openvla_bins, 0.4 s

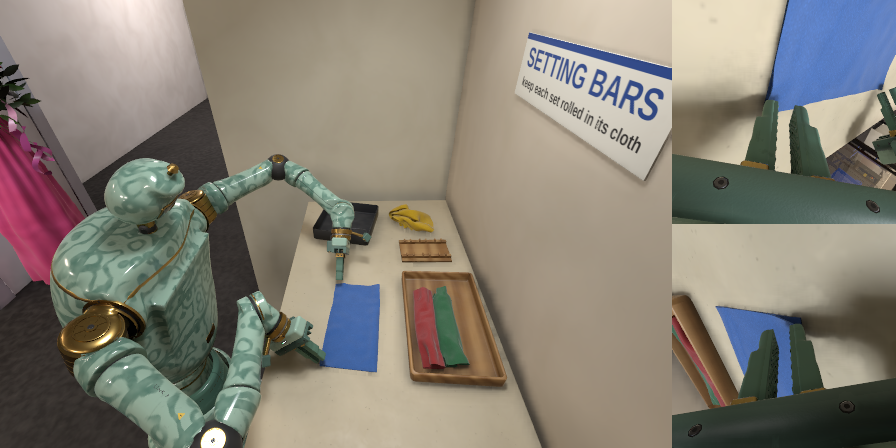R -46 336 845, 70 64 32, -70 52 49, 12. L 12 170 1077, -5 99 -14, -13 -14 -98, 12. Base. Camera 786, -5 -82 -57

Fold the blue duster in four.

113 114 119 128 128 128 27 128 106 130 128 128 128 28 128 128 128
